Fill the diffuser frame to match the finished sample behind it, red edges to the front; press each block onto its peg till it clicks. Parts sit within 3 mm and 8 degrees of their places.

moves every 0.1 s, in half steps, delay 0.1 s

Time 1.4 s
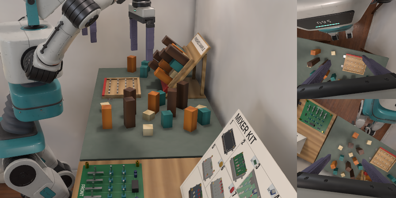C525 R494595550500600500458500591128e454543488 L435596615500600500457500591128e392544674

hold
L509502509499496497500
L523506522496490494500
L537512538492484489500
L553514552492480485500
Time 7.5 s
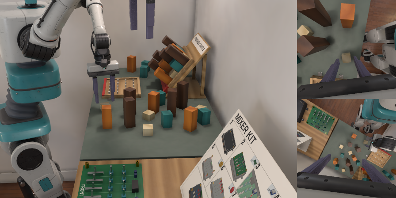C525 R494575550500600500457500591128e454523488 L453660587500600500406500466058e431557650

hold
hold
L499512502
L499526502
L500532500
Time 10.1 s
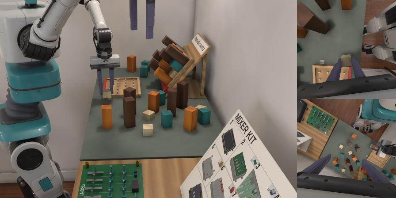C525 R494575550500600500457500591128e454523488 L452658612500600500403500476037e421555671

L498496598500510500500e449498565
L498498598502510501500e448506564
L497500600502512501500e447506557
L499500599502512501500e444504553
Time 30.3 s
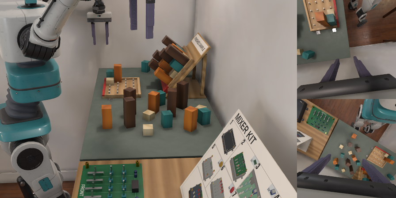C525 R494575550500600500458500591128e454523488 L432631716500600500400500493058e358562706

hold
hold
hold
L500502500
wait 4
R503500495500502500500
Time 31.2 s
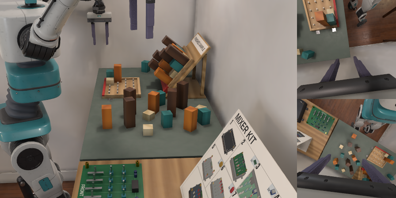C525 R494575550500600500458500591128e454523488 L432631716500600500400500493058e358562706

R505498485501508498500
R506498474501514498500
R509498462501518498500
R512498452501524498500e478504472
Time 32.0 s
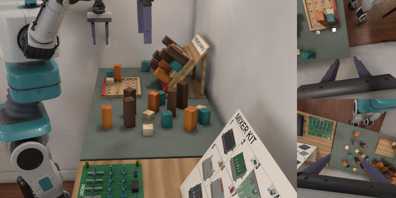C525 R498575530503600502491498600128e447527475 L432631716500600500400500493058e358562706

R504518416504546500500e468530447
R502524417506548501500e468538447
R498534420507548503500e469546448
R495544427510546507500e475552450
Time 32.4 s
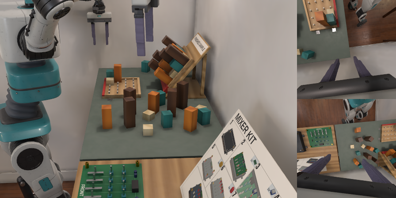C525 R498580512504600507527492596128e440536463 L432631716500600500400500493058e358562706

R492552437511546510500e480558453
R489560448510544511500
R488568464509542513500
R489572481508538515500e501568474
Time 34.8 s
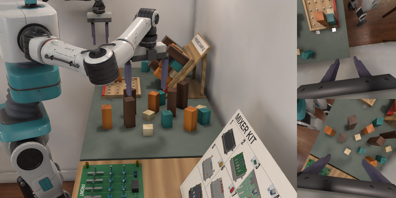C525 R499625537499600500590500543128e470578471 L432631716500600500400500493058e358561706

Re502498501
R500500500500500500500
hold
hold
R502520501500508500460
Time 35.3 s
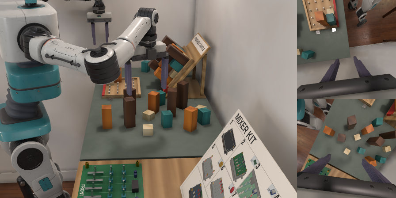C525 R499625537500600500590500543128e470578471 L432631716500600500400500493058e358561706

R502540501500514500460
R502562501500520500460
R502576501500524500460
R504584502500528500460
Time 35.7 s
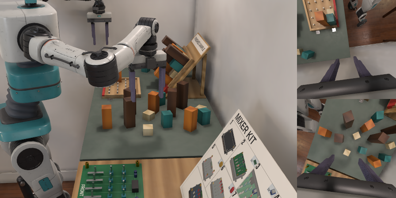C525 R500636537500600500595500532087e469580470 L432631716500600500400500493058e358561706

R504586502500530500500
R504580502500526500500
R502568501501522498500
R502552501501516498500
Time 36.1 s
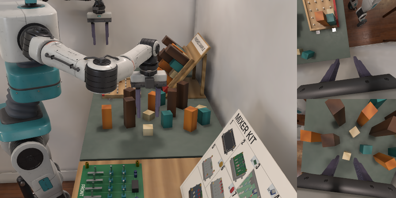C525 R500653537499600499599501512058e469585470 L432631716500600500400500493058e358561706

R502536501500512500500
R502518501
hold
hold
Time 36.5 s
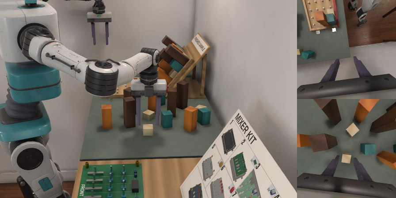C525 R501660537500600500600500504058e469587470 L432631716500600500400500493058e358561706

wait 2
R498514499e499496497
R499528497501500498500
R499530497
R499526497
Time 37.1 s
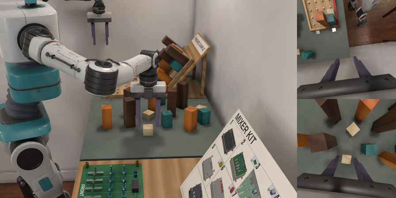C525 R501664537500600500600500504058e468588470 L432631716500600500400500493058e358561706

R500516500
hold
hold
hold
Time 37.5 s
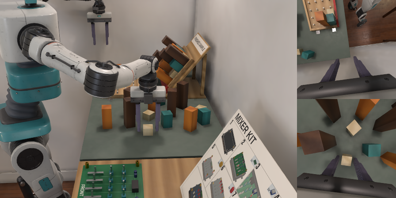C525 R501667537500600500600500504058e468588470 L432631716500600500400500493058e358561706

R500500500500500500460
R500500500500500500460
R500500500500500500460
hold
R500500500500500500460
R500500500500500500490
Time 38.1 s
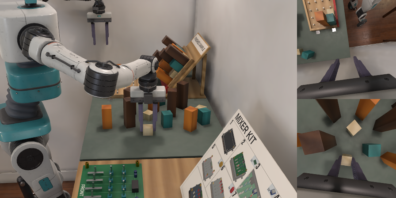C525 R501667537500600500600500504037e468588470 L432631716500600500400500493058e358561706

R499488502500500500490
R497466505500500500490
R496440514
R492420521
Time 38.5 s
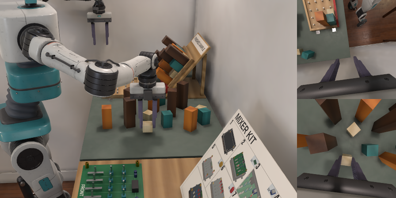C525 R500662538501600500600499504037e468588470 L432631716500600500400500493058e358561706

R489408528
R486402533
R480412548
R470432568e541476555
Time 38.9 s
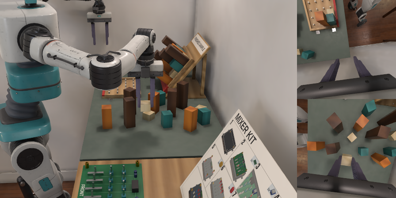C525 R498641545501600500600499504037e471584473 L432631716500600500400500493058e358561706

R464458585e545484572
R462480595e545496583
R459496600e541500590
R459502600502498501500
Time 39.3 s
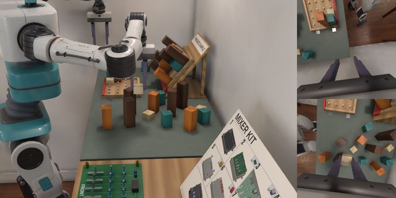C525 R488634566501600499600500504037e483580493 L432631716500600500400500493058e358561706

R459502600
R457502601
R457512599
R461526597
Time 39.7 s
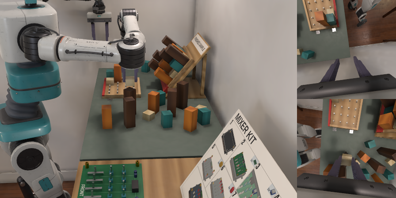C525 R479635588500600500600500505037e488581515 L432631716500600500400500493058e358561705

R463540593
R463550588503498499500
R463554587
R466556586
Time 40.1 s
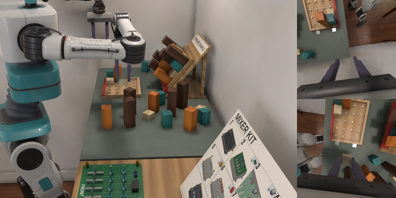C525 R472643605500600500600500506037e487584531 L432631716500600500400500493058e358561705

R468554582
R470548572
R477538558503498499500
R485528541
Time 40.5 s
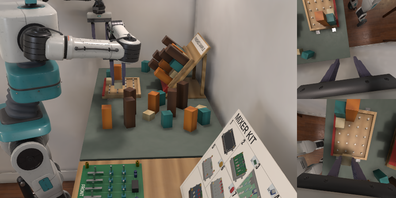C525 R464654622500600500600500506037e482590548 L432631716500600500400500493058e358561706

R492516525
R497506512
R499502502500500500500
hold
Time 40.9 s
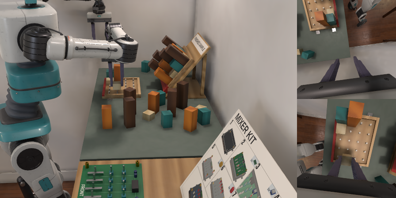C525 R463657627501600500600499507037e479591554 L432631716500600500400500493058e358561706

hold
R501508498
R502518496
R504524497
R502524501
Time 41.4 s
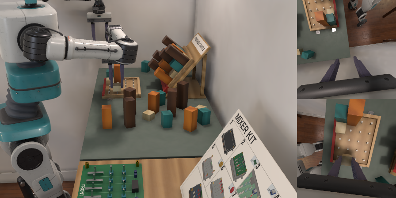C525 R463660626501600500600499507037e479592553 L432631716500600500400500493058e358561706

R499530502
R500534500
R500524500
hold
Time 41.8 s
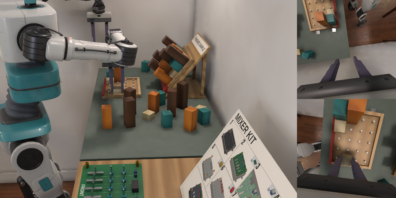C525 R463664626501600500600499507037e479594553 L432631716500600500400500493058e358561706

R500512500
R500500500
R500498500
hold
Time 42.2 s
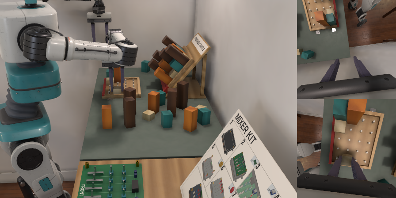C525 R463664626501600500600499507037e479594553 L432632716500600500400500493058e358562706

hold
hold
R500498500500500500520
hold
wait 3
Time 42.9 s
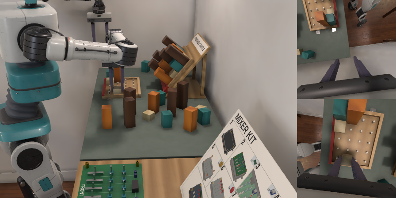C525 R463664627501600500600499507045e479594553 L432631716500600500400500493058e358561706

hold
R500496500
R504478497
R512456494500502500500
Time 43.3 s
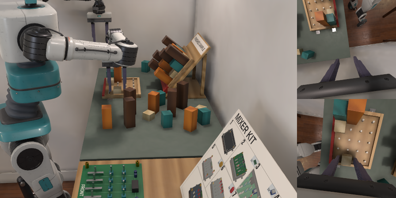C525 R463663626501600500600499507057e479594553 L432631716500600500400500493058e358561706

R539446483502508501500
R563448470504514502500
R583456460506518501500
R592464455507520499500
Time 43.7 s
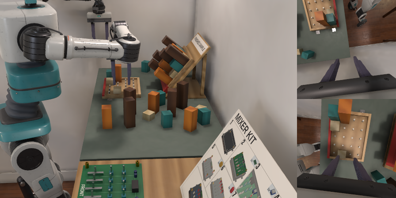C525 R471653623500600502600500501057e482589548 L432631716500600500400500493058e358561706

R597466455507520499500
R597468455507520499500
R597468455507520499500
R597468453505520498500
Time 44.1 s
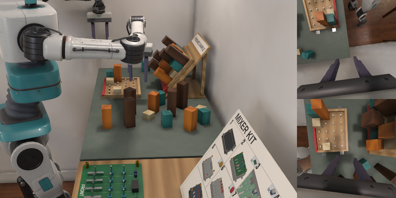C525 R494644612502600508599500484057e487585531 L432631716500600500400500493058e358561706

R597468453505520498500
R597470453505520498500
R599476454508520497500
R600482452508522497500
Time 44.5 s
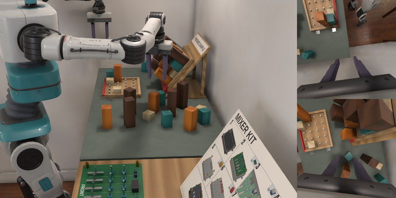C525 R513638603503599512596500471057e488582524 L432631716500600500400500493058e358561706

R603492451506522496500
R603498451507522494500
R602506453507522494500
R599516454505520494500
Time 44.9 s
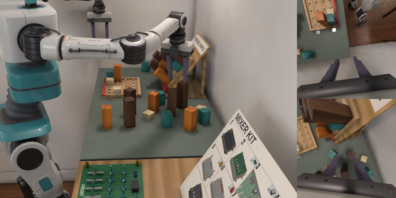C525 R538636591508598517589501454057e488581520 L432631716500600500400500493058e358561706

R586542459504518495500
R571570467504514495500
R548582478502510496500
R527580489502506496500
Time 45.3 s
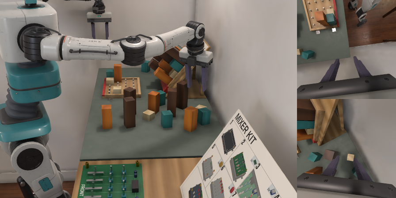C525 R554644583512597520583501444057e488584523 L432631716500600500400500493058e358561706

R512566497
R505546498
R502524501
hold
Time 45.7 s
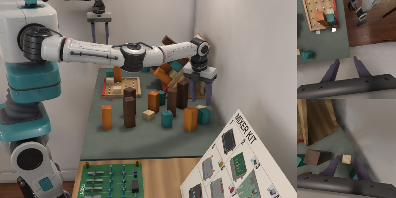C525 R558658582514597520582500442057e487590525 L432631716500600500400500493058e358561706

hold
hold
R501514498
R499528497
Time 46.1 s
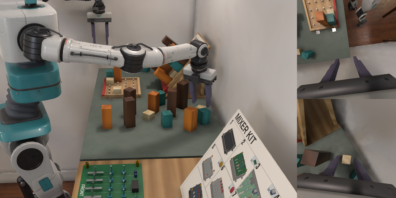C525 R558659582514597520582500442057e487591526 L432631716500600500400500493058e358561706

R499532497
R500526500
R500516500
R500506500
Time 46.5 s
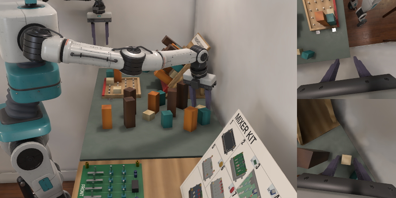C525 R558666581514597520582500442057e486593526 L432631716500600500400500493058e358561706

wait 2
R500500500500500500460
R500500500500500500460
R500500500500500500460
hold
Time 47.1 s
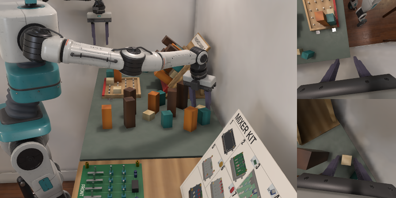C525 R558666581514597520582500442037e486593526 L432631716500600500400500493058e358561706

R500500500500500500463
hold
R500496500
R500476500
R500454500
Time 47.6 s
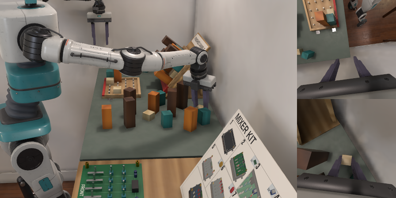C525 R558665581514597520582500442037e486592526 L432631716500600500400500493058e358561706

R497430501
R493412506499498502500
R480406515499496502500
R464410525500492500500
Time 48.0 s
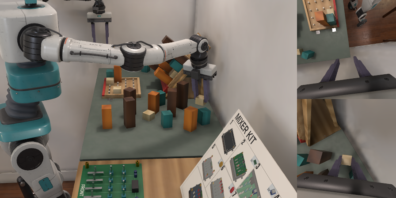C525 R557649582514597520582500443037e488585523 L432631716500600500400500493058e358561706

R446422534500488500500
R433438543499486502500
R423462554499484502500
R416482560499482502500
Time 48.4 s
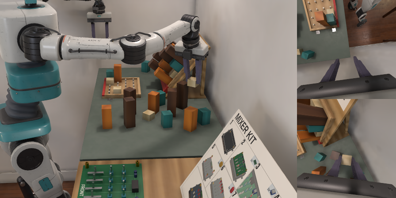C525 R545633590513597521587499450037e488580520 L432631716500600500400500493058e358561706

R412492560501482503500
R411496562502482501500
R411496562502482501500
R411496562499482502500
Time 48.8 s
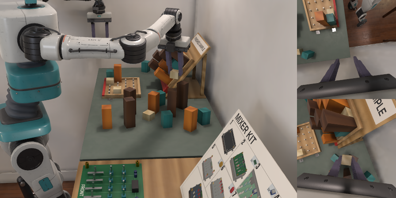C525 R525631604510597523593499462037e488580522 L432631716500600500400500493058e358561706

R412496560499482502500
R412498560500482500500
R413502558502482501500
R414510559501482503500
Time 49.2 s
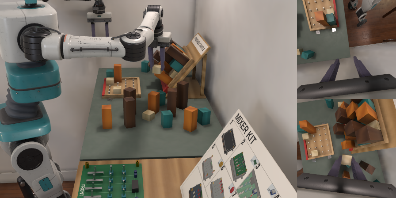C525 R506631617507597523597499475037e487581530 L432631716500600500400500493058e358561706

R415524557499482502500
R418538556500482500500
R421544555502484501500
R422544554502484501500
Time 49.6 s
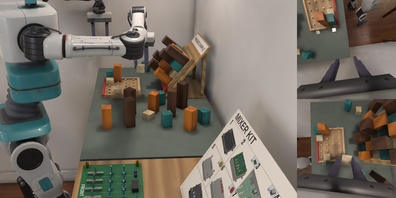C525 R488637629503597524599500489037e485584540 L432631716500600500400500493058e358561706

R422546554502484501500
R422546554500484500500
R429540548500486500500
R441534541502488501500
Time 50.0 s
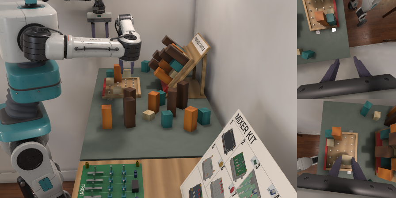C525 R470647641500597524600500501037e480589552 L432631716500600500400500493058e358561706

R456526532502490501500
R467518522
R484510510500498500500
hold
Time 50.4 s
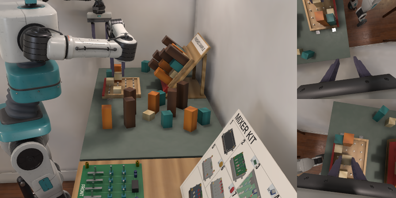C525 R462652647498597524600500506037e478591557 L432631716500600500400500493058e358561706

hold
R500498500
hold
hold
R501508498
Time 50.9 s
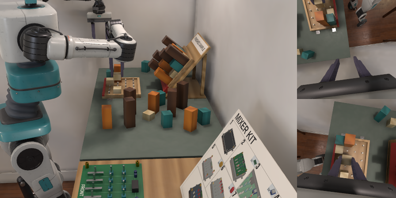C525 R461652647498597524600500506037e478591557 L432631716500600500400500493058e358561706

R502518496
R501530498
R500536500
R500534500
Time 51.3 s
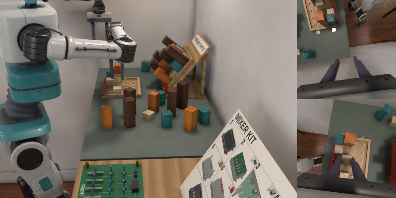C525 R462656647498597524600500506037e477593557 L432631716500600500400500493058e358561706

R500528500501500498500
R500532500
R500536500
R500524500
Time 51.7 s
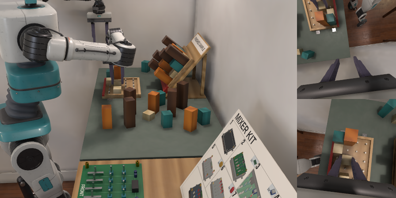C525 R462663647499597525600499506037e477597556 L432631716500600500400500493058e358561706

R500520500
R500510500
R500500500
R500496500
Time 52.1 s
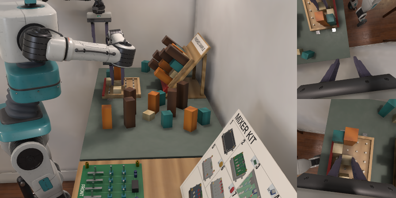C525 R462663647499597525600500506037e477596556 L432631716500600500400500493058e358562706

hold
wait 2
R500496500500500500521
hold
hold
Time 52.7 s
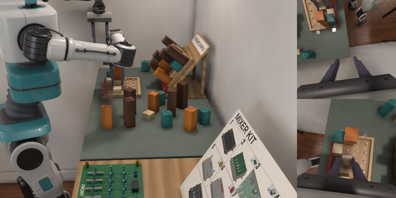C525 R462663647499597525600500506037e477596556 L432631716500600500400500493058e358561706

hold
hold
hold
R501498498
R503480493498502499500
